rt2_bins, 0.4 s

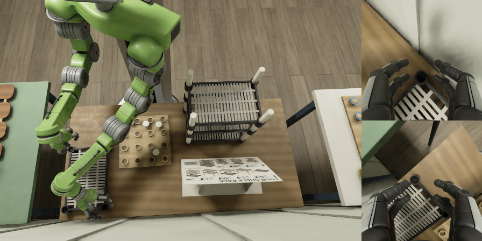R 506 -32 140, -2 -18 -98, -100 8 0, 52, tips 18 -34 147, 18 34 146, -18 34 146, -18 -34 147. L 668 295 86, 11 59 -80, 98 -18 0, 52, tips 18 34 147, 18 -34 146, -18 -34 146, -18 34 147. Base. Camera 462 572 1266, -29 -16 -94, -53 85 2

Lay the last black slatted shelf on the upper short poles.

0 143 109 98 142 127 117 150 128 128 128 128 128 128 128 128 128 128 128 128 128 128 128 128 128 128 150 128 128 128 128 128 128 128 128 128 128 128 128 128 128 128
